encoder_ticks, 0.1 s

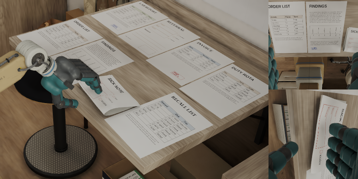R joints -14 18 119 15 -64 5, 454 -336 813, 63 0 -78, 78 0 63, 61, tips 0 -45 180, 43 41 184, 14 41 184, -14 41 184, -43 41 184. L joints 79 -8 44 12 -116 120, 638 -49 1089, 0 0 -100, 0 -100 0, 156, tips 0 97 180, 43 -93 183, 14 -93 183, -14 -93 183, -43 -93 183. Torso joints 561. Camera -189 -1362 1728, 52 61 -60, 79 -62 5
1886,2257,3405,2222,1316,2108,61,0,-45,180,43,41,184,14,41,184,-14,41,184,-43,41,184,2948,1959,2546,2184,733,3418,156,0,97,180,43,-93,183,14,-93,183,-14,-93,183,-43,-93,183,561

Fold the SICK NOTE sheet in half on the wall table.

1890,2262,3411,2226,1286,2112,60,0,-44,180,43,41,183,14,41,183,-14,41,183,-43,41,183,2948,1959,2546,2184,734,3418,156,0,97,180,43,-93,183,14,-93,183,-14,-93,183,-43,-93,183,561
